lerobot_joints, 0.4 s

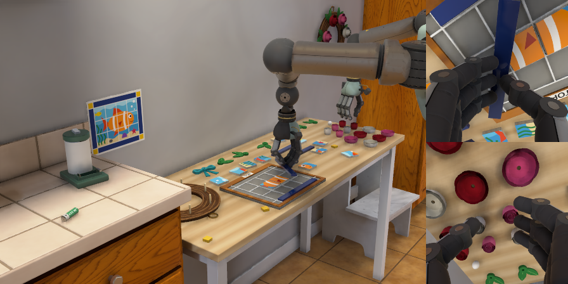R joints 101 34 -126 62 -66 22 39, 655 -361 825, 1 1 -100, 15 99 1, 39, tips 0 -29 145, 23 27 146, 0 27 146, -23 27 146. L joints 94 34 -111 95 -70 2 35, 541 187 791, 0 -1 -100, 45 89 0, 2, tips 0 12 144, 23 -8 147, 0 -8 147, -23 -5 144. Torso joints 667. Base. Camera -526 1436 1410, 72 -62 -32, -66 -75 -3
{"right_j1.pos": 100.9, "right_j2.pos": 33.5, "right_j3.pos": -125.7, "right_j4.pos": 61.6, "right_j5.pos": -66.5, "right_j6.pos": 21.7, "right_j7.pos": 38.7, "right_grip.pos": 31, "right_thumb_x.pos": 0.0, "right_thumb_y.pos": -29.0, "right_thumb_z.pos": 144.8, "right_index_x.pos": 23.0, "right_index_y.pos": 27.3, "right_index_z.pos": 146.5, "right_middle_x.pos": 0.0, "right_middle_y.pos": 27.3, "right_middle_z.pos": 146.5, "right_ring_x.pos": -23.0, "right_ring_y.pos": 27.3, "right_ring_z.pos": 146.5, "left_j1.pos": 94.5, "left_j2.pos": 33.8, "left_j3.pos": -111.2, "left_j4.pos": 95.3, "left_j5.pos": -70.4, "left_j6.pos": 1.8, "left_j7.pos": 34.6, "left_grip.pos": 2, "left_thumb_x.pos": 0.0, "left_thumb_y.pos": 11.9, "left_thumb_z.pos": 144.3, "left_index_x.pos": 23.0, "left_index_y.pos": -7.7, "left_index_z.pos": 146.5, "left_middle_x.pos": 0.0, "left_middle_y.pos": -8.1, "left_middle_z.pos": 146.8, "left_ring_x.pos": -23.0, "left_ring_y.pos": -5.4, "left_ring_z.pos": 143.7, "t1.pos": 666.7, "forward.pos": 0.0, "left.pos": 0.0, "turn_left.pos": 0.0}

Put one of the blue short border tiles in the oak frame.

{"right_j1.pos": 100.3, "right_j2.pos": 33.3, "right_j3.pos": -125.7, "right_j4.pos": 61.2, "right_j5.pos": -65.9, "right_j6.pos": 21.5, "right_j7.pos": 38.7, "right_grip.pos": 31, "right_thumb_x.pos": 0.0, "right_thumb_y.pos": -29.5, "right_thumb_z.pos": 145.4, "right_index_x.pos": 23.0, "right_index_y.pos": 27.9, "right_index_z.pos": 146.3, "right_middle_x.pos": 0.0, "right_middle_y.pos": 27.9, "right_middle_z.pos": 146.3, "right_ring_x.pos": -23.0, "right_ring_y.pos": 27.9, "right_ring_z.pos": 146.3, "left_j1.pos": 93.8, "left_j2.pos": 49.9, "left_j3.pos": -111.6, "left_j4.pos": 97.1, "left_j5.pos": -70.5, "left_j6.pos": 0.1, "left_j7.pos": 43.5, "left_grip.pos": 0, "left_thumb_x.pos": 0.0, "left_thumb_y.pos": 0.8, "left_thumb_z.pos": 139.2, "left_index_x.pos": 23.0, "left_index_y.pos": -0.7, "left_index_z.pos": 143.5, "left_middle_x.pos": 0.0, "left_middle_y.pos": -0.7, "left_middle_z.pos": 143.3, "left_ring_x.pos": -23.0, "left_ring_y.pos": -5.2, "left_ring_z.pos": 143.3, "t1.pos": 672.1, "forward.pos": 0.0, "left.pos": 0.0, "turn_left.pos": 0.0}
